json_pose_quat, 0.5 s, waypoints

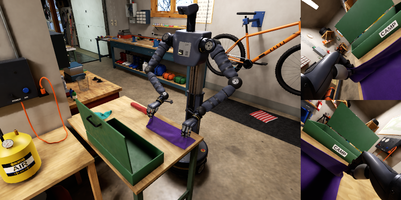R 520 6 102, 48 2 -88, 88 3 48, 0, tips 15 43 125, 23 51 126, 4 50 125, -13 47 122, -28 49 109. L 520 345 103, 47 5 -88, -88 3 -47, 0, tips 15 -45 124, 23 -51 126, 6 -50 126, -13 -47 122, -28 -49 110. Base. Camera 1371 953 926, -59 -66 -46, -74 68 -2
{"right": {"position": [0.520, 0.006, 0.102], "rotation": [0.171, 0.672, 0.698, 0.177], "gripper": 0.000, "thumb": [0.015, 0.043, 0.125], "index": [0.023, 0.051, 0.126], "middle": [0.004, 0.050, 0.125], "ring": [-0.013, 0.047, 0.122], "little": [-0.028, 0.049, 0.109]}, "left": {"position": [0.520, 0.345, 0.103], "rotation": [0.193, -0.681, 0.690, -0.152], "gripper": 0.000, "thumb": [0.015, -0.045, 0.124], "index": [0.023, -0.051, 0.126], "middle": [0.006, -0.050, 0.126], "ring": [-0.013, -0.047, 0.122], "little": [-0.028, -0.049, 0.110]}, "base": [0.000, 0.000, 0.000]}

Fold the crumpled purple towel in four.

{"right": {"position": [0.483, 0.007, 0.084], "rotation": [0.192, 0.666, 0.692, 0.200], "thumb": [0.019, 0.075, 0.108], "index": [0.019, 0.032, 0.117], "middle": [0.005, 0.041, 0.121], "ring": [-0.013, 0.048, 0.122]}, "left": {"position": [0.483, 0.346, 0.085], "rotation": [0.215, -0.676, 0.683, -0.173], "thumb": [0.019, -0.074, 0.109], "index": [0.019, -0.032, 0.117], "middle": [0.005, -0.038, 0.120]}}
